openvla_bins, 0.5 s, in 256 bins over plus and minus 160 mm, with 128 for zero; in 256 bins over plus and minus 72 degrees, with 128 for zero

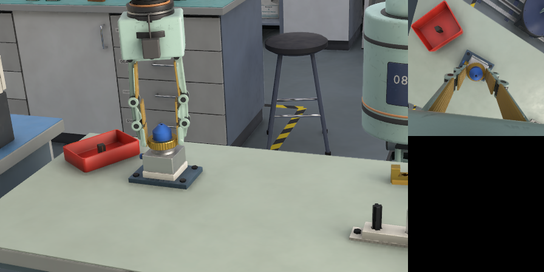R -85 -9 1371, 6 92 38, 100 -6 -3, 59. Camera 608, -6 -92 -38

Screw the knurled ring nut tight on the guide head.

128 128 128 132 184 151 104
